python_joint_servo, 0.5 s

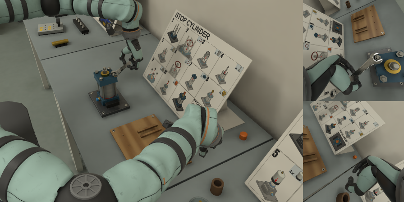R joints 63 77 -62 90 94 -49 24, 584 -345 108, 0 0 -100, 94 34 0, 6, tips 15 26 91, 15 53 92, 6 36 62. L joints 84 38 -66 70 118 -102 26, 551 112 125, -34 39 -85, -48 71 52, 3, tips 15 -27 91, 16 -47 91, 5 -38 53. Torso joints 235. Camera 221 -711 687, 36 68 -64, 88 -47 0
right.servo_j([1.095, 1.335, -1.086, 1.576, 1.641, -0.861, 0.422])
right.gripper.move(0.006)
right.move_thumb(0.015, 0.026, 0.091)
right.move_index(0.015, 0.053, 0.092)
right.move_middle(0.006, 0.036, 0.062)
left.servo_j([1.463, 0.658, -1.152, 1.228, 2.064, -1.783, 0.460])
left.gripper.move(0.003)
left.move_thumb(0.015, -0.027, 0.091)
left.move_index(0.016, -0.047, 0.091)
left.move_middle(0.005, -0.038, 0.053)
torso.move(0.235)

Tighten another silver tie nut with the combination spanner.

right.servo_j([1.095, 1.336, -1.086, 1.578, 1.641, -0.860, 0.423])
right.move_thumb(0.015, 0.025, 0.090)
right.move_middle(0.006, 0.036, 0.063)
left.servo_j([1.448, 0.693, -1.145, 1.299, 2.012, -1.745, 0.479])
left.gripper.move(0.000)
left.move_thumb(0.016, -0.034, 0.087)
left.move_index(0.016, -0.043, 0.089)
